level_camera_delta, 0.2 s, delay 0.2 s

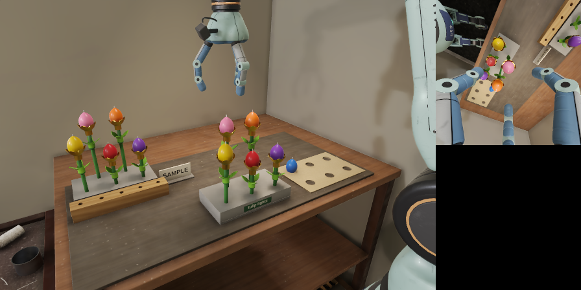R 17 131 627, 0 100 0, -49 0 87, 94, tips 0 -56 147, 47 27 148, -47 27 148. Base. Camera 452, -1 41 91, 100 2 0

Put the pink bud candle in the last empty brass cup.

R500481500500500500548t500474500i524514499m476514499
